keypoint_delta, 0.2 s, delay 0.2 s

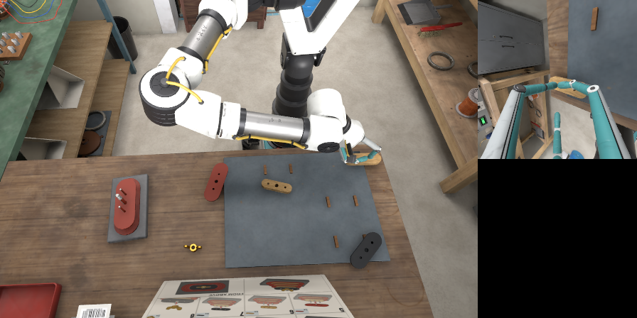R 362 764 434, 61 79 2, -69 53 49, 47, tips 0 -6 200, 6 4 200, -66 38 200. Base. Camera 822, -3 87 49, 100 3 0

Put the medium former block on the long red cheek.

R500505498486509508512489490t500504500i496497500m504498500 B500500500
